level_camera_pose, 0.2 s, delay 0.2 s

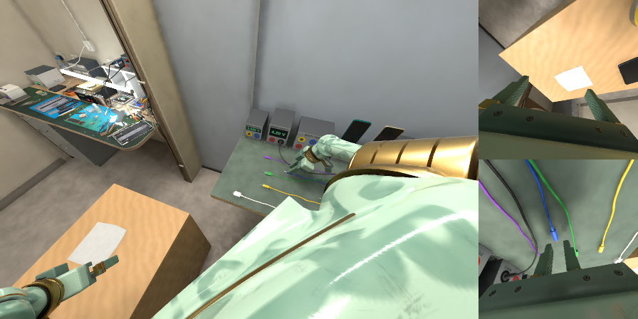R 248 615 436, -39 91 14, -34 0 -94, 22. L -398 517 30, -19 91 36, -88 1 -48, 110. Base. Head -40 51. Camera 661, 0 78 63, 100 0 0
R562654359461591514466500406022 L401629257481591536412501452110 B500500500 E500500

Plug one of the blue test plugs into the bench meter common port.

R562655359461591514466500406022
